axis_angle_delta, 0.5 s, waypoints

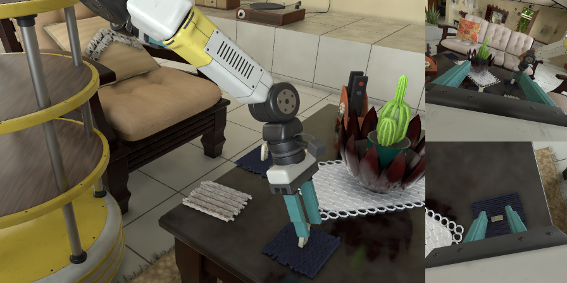R 760 -393 65, 29 -30 -91, -71 -70 0, 42. L 533 121 310, 75 -66 -7, -65 -75 9, 110. Camera 512 -971 588, 8 87 -49, 100 -8 1

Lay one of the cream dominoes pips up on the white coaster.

right position: 0.1 -0.2 -0.4; rotation: -0.57 -0.78 0.25 0.3; gripper: 2.1
left position: -0.1 0.0 0.0
